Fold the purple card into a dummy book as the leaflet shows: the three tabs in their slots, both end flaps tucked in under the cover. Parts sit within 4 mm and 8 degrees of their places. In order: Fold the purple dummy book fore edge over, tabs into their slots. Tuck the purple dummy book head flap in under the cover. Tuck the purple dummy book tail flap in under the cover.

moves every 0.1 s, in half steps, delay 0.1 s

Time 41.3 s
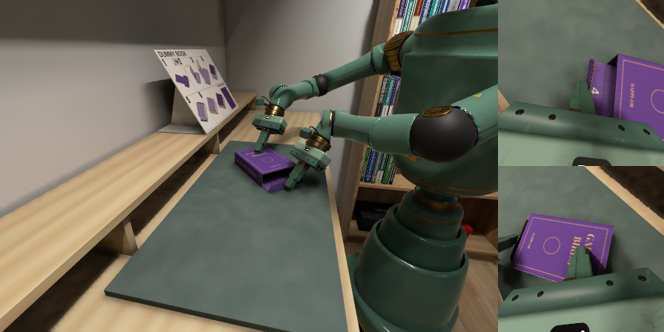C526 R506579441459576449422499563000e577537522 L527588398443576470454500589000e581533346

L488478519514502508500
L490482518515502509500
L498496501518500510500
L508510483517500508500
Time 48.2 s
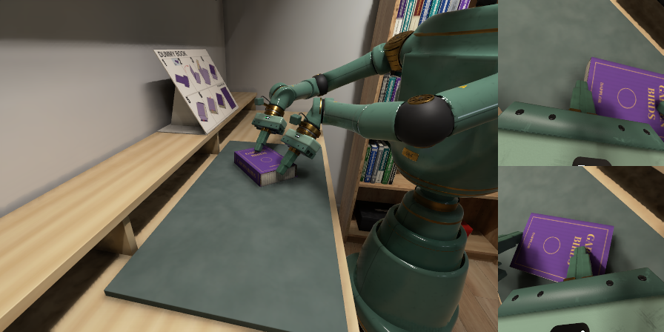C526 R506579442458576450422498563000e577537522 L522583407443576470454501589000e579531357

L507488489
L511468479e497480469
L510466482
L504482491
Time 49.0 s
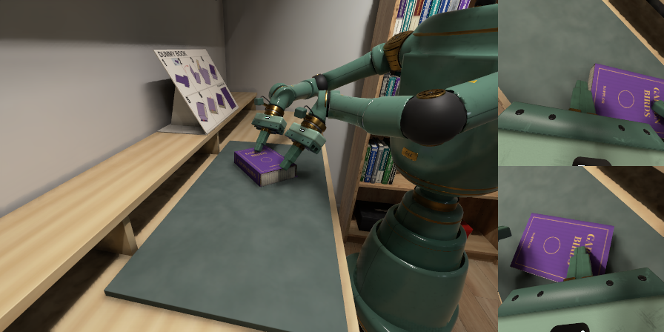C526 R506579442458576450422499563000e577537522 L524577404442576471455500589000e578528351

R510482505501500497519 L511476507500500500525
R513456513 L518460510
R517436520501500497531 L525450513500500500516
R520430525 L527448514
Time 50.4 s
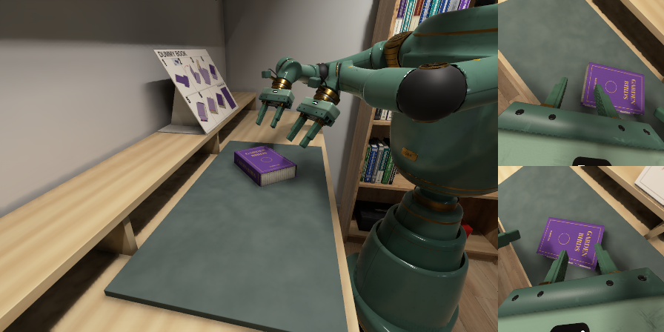C526 R513559449460577450422500563050e580526532 L532560408442576471455501589050e576518352

R502498499 L503498501
hold
hold
hold
hold
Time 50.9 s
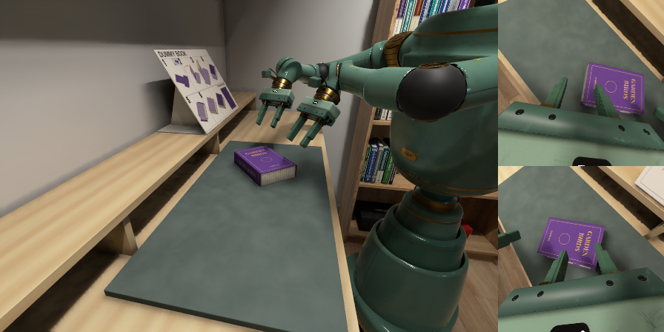C526 R513559449460577450422500563050e580526532 L533560408442576471455501589050e576517352

hold
hold
hold
hold
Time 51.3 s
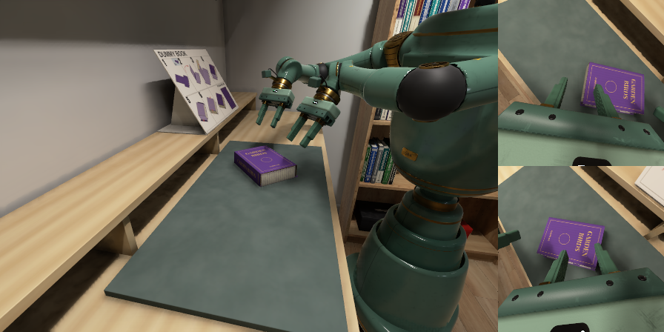C526 R513559449460577450422500563050e580526532 L533560408442576471455501589050e576517352

done
